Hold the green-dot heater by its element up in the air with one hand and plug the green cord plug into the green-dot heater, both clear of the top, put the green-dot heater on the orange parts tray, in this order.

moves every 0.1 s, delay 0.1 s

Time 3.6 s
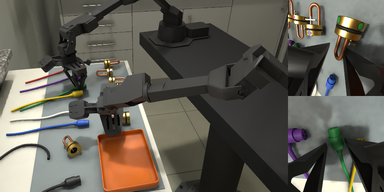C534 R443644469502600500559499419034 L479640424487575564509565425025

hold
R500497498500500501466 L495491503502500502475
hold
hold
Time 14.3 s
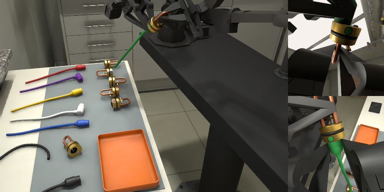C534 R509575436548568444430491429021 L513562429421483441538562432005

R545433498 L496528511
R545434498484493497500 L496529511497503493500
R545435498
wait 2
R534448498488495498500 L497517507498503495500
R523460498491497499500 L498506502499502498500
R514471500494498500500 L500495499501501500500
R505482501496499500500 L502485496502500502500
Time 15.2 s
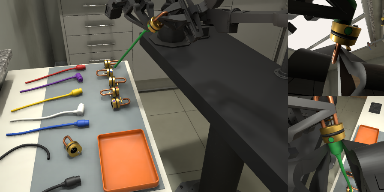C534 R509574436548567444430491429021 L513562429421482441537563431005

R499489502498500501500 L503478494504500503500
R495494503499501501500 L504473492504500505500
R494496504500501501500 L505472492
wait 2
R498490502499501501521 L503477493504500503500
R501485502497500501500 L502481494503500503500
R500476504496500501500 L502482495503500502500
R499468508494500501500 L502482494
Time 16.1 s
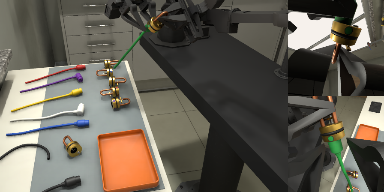C534 R509575436548568444430491429042 L513562430421482441537563431005

R494464516 L501481492506500502500
R490461525495500501500 L499480488509499501500
R491457536 L497483483513498499500
R494458544 L496485478517497497500
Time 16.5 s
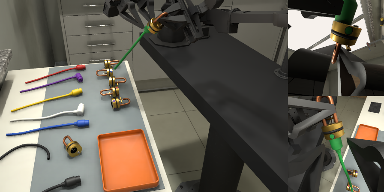C534 R507573438549567444430491429042 L513563429421484441538563432005

R499461548 L495487474521495495500
R503464547 L494487470524494494500
R506470540 L493489468526494493500
R507474532 L493490467526494493500
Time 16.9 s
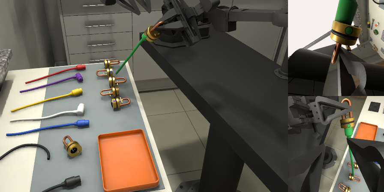C534 R505567450549567444430491429042 L511568424423500436548567443005

R507478522 L493491467526494492500
L493491468526494492500
L492491469526494492500
L492491469526493492500
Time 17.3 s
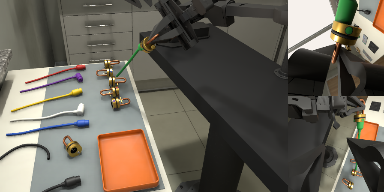C534 R506565457549567444430491429042 L508574415430524433561570462005

L492491470526493492500
L492491470526493492500
L492491471526494493500
L492490471526494493500
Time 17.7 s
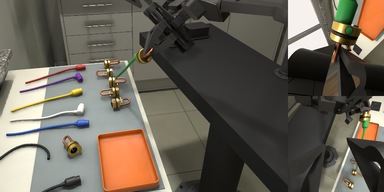C534 R506565457549567444430491429042 L505581407441549436573566483005

L491490471525494493500
L491491472525494493500
L491490472525493494500
L491491473525493494500
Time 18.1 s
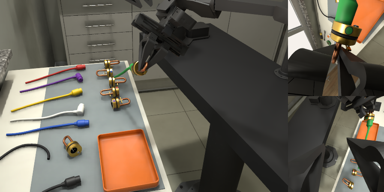C534 R506565457549567444430491429042 L502587399454570445582557502005

L490498474524493492500
L489505475523493491500
L489506475522493490500
L489507475522492490500
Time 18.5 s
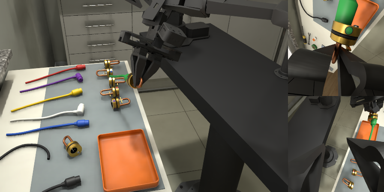C534 R506565457549567444430491429042 L500593391468586460588542520005

L488509475522493489500
L489511475521493489500
L489513476520493490500
L490517479518493491500
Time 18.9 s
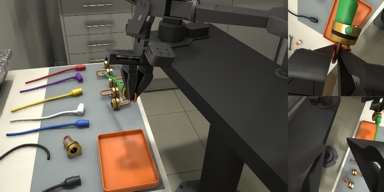C534 R506565457549567444430491429042 L497598384483596479591524534005

L493528483515494492500
L496538488511496494500
L498549493507497497500
L500557496
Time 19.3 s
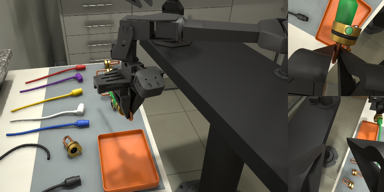C534 R506565457549567444430491429042 L495607378494600495590508543005

L501556498502499500500
L501550498
L500538498
L499526499501499501500
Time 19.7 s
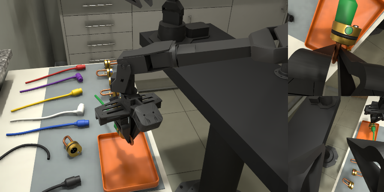C534 R506565457549567444430491429042 L495625377496600497590504544005

L499514499
hold
hold
hold
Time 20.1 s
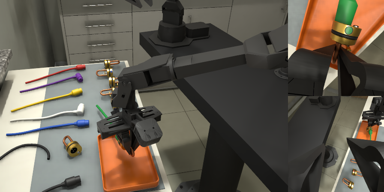C534 R506565457549567444430491429042 L496632377497600498590504544005

L498500500
L498505500501500502500
L498512500502500502500
L499517499503500503500
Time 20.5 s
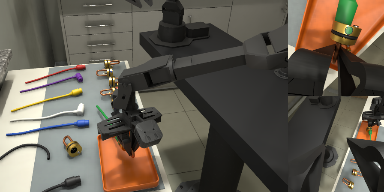C534 R506565457549567444430491429042 L496633377496600498590504544005

L499518499
L499516499
L498511500
L498506500
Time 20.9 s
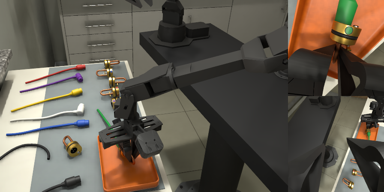C534 R506565457549567444430491429042 L496640377495600500590504544005

L498502500501500501500
hold
hold
L499499500501500501511
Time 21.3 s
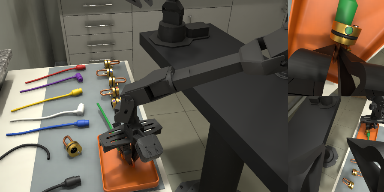C534 R506565457549567444430491429042 L496642377495600501590505544005

hold
hold
hold
L498496500
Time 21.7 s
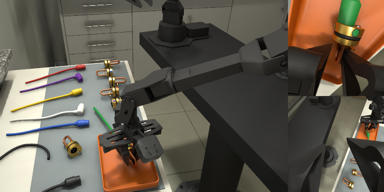C534 R506565457549567444430491429042 L496642377495600501589504544016

L494484500500500503500
L491472501501500505500
L490463502501499506500
L490455502
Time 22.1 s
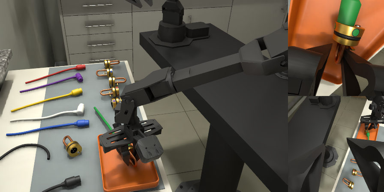C534 R506565457549567444430491429042 L496642377495600501590504544016

L491443502
L491433502501500507534
L492424503501501507500
L493420504
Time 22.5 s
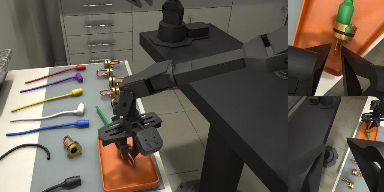C534 R506565457549567444430491429042 L495635377495600501589504545034

L494419504
L496423504
L496433502
L497443502
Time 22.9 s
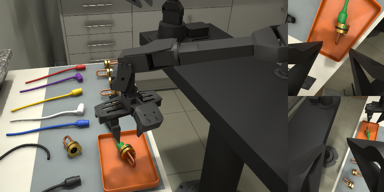C534 R506565457549567444430491429042 L495619378495600501589504545050

L497455501
hold
hold
hold
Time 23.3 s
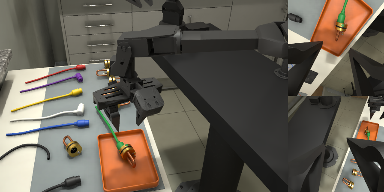C534 R506565457549567444430491429042 L495612378495600501589504545050

hold
hold
hold
hold
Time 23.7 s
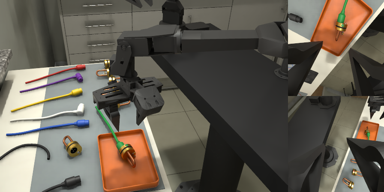C534 R506565457549567444430491429042 L495612378495600501589504545050

hold
hold
hold
hold
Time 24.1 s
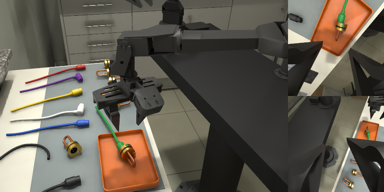C534 R506565457549567444430491429042 L495611378495600501589504545050

done
